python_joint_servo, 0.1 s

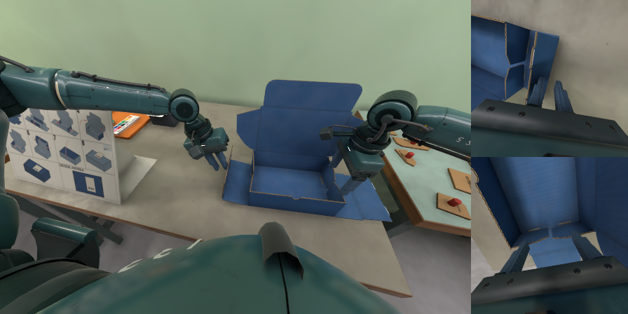R joints 88 52 -88 111 -91 91 -36, 431 -214 84, 1 0 -100, 100 8 1, 84. L joints 108 49 -116 116 105 -56 64, 410 129 73, 2 -34 -94, -7 94 -34, 20. Torso joints 314. Base. Head 12 46. Camera 106 17 443, 68 14 -72, 21 -98 0
right.servo_j([1.542, 0.902, -1.531, 1.930, -1.592, 1.589, -0.621])
right.gripper.move(0.084)
left.servo_j([1.880, 0.847, -2.017, 2.017, 1.827, -0.982, 1.120])
left.gripper.move(0.020)
torso.move(0.314)
base.move(0.000, 0.000, 0.000)
head.move(0.210, 0.804)

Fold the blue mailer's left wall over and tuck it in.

right.servo_j([1.519, 0.900, -1.548, 1.920, -1.611, 1.568, -0.630])
right.gripper.move(0.085)
left.servo_j([1.905, 0.776, -1.991, 1.972, 1.858, -1.035, 1.150])
left.gripper.move(0.031)
torso.move(0.313)
